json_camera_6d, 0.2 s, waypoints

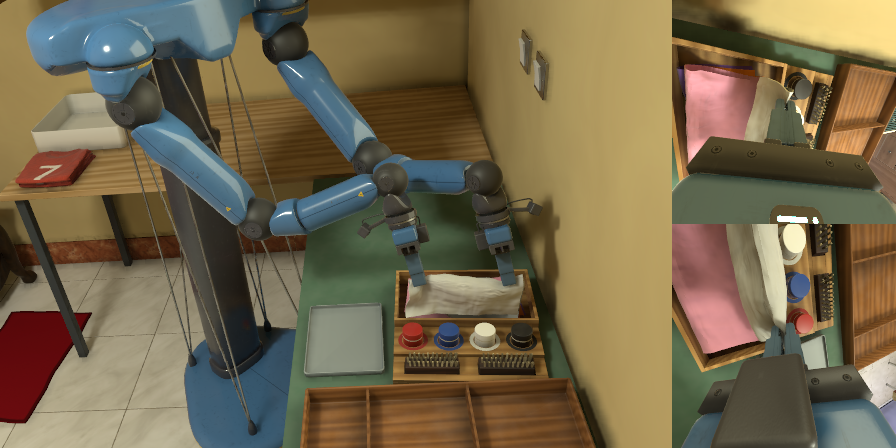R 179 119 1418, 29 94 17, -13 21 -97, 8. L 366 116 1393, 27 94 19, -13 23 -97, 2. Base. Camera 1798, -9 -84 -54
{"right": {"position": [0.179, 0.119, 1.418], "rotation": [0.949, -0.259, -0.180, -0.127, 0.210, -0.970], "gripper": 0.008}, "left": {"position": [0.366, 0.116, 1.393], "rotation": [0.954, -0.239, -0.181, -0.126, 0.229, -0.965], "gripper": 0.002}, "base": [0.000, 0.000, 0.000]}

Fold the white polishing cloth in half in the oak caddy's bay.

{"right": {"position": [0.180, 0.117, 1.432], "rotation": [0.949, -0.258, -0.182, -0.126, 0.218, -0.968], "gripper": 0.005}, "left": {"position": [0.368, 0.114, 1.407], "rotation": [0.952, -0.243, -0.185, -0.127, 0.235, -0.964], "gripper": 0.000}, "base": [0.000, 0.000, 0.000]}
